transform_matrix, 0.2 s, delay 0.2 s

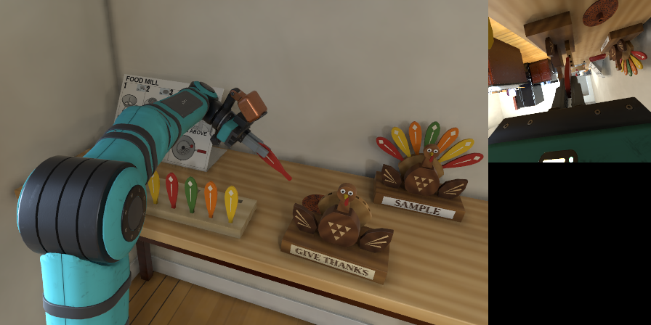R 733 48 210, 6 -88 -47, 100 7 0, 7. Camera -8 -260 606, 79 39 -48, 46 -89 4
matrix: -0.031 0.998 0.062 0.733 0.469 0.069 -0.881 0.048 -0.883 0.002 -0.470 0.210; gripper: 0.007

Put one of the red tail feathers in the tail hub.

matrix: -0.025 0.998 0.063 0.740 0.394 0.068 -0.916 -0.026 -0.919 0.003 -0.395 0.181; gripper: 0.000
